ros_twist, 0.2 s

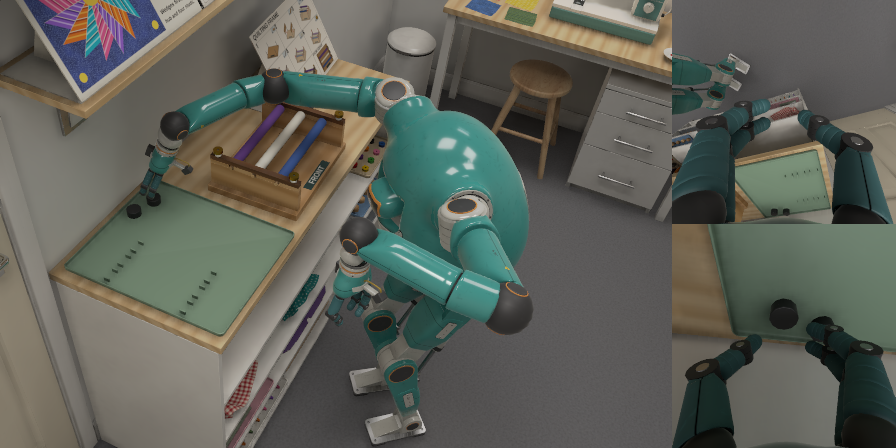R 706 -307 66, 31 -16 -94, 46 89 0, 48, tips 0 -33 145, 12 32 147, -12 32 147. L 355 341 217, 0 0 -100, 87 50 0, 30, tips 0 24 145, 12 -23 147, -12 -23 147. Base. Camera 727 1216 1403, -25 -67 -70, -96 27 8

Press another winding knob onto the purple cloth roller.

right_twist: {linear: {x: -0.002, y: 0.003, z: -0.073}, angular: {x: 0.00, y: 0.00, z: 0.00}}
right_gripper: {position: 0.048}
right_thumb: {thumb_x: 0.000, thumb_y: 0.000, thumb_z: 0.000}
right_index: {index_x: 0.000, index_y: 0.000, index_z: 0.000}
right_middle: {middle_x: 0.000, middle_y: 0.000, middle_z: 0.000}
left_twist: {linear: {x: 0.000, y: 0.000, z: 0.000}, angular: {x: 0.00, y: 0.00, z: 0.00}}
left_gripper: {position: 0.030}
left_thumb: {thumb_x: 0.000, thumb_y: 0.000, thumb_z: 0.000}
left_index: {index_x: 0.000, index_y: 0.000, index_z: 0.000}
left_middle: {middle_x: 0.000, middle_y: 0.000, middle_z: 0.000}
cmd_vel: {linear: {x: 0.000, y: 0.000}, angular: {z: 0.00}}
